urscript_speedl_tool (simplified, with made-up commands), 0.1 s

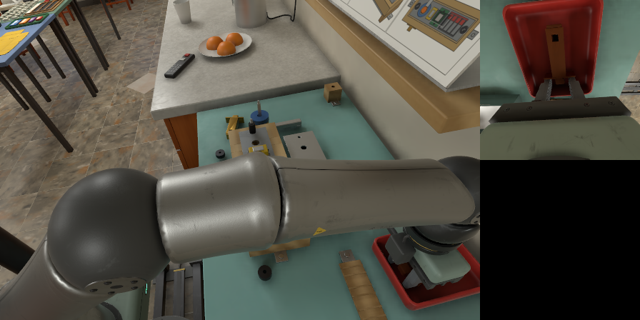R 215 506 196, 0 100 0, 20 0 -98, 33. Camera 524, -10 71 70, 99 13 0

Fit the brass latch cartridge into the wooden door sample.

speedl(in_tool([0.000, 0.000, -0.075, 0.00, 0.00, 0.00]), a=5)
rq_move(178)
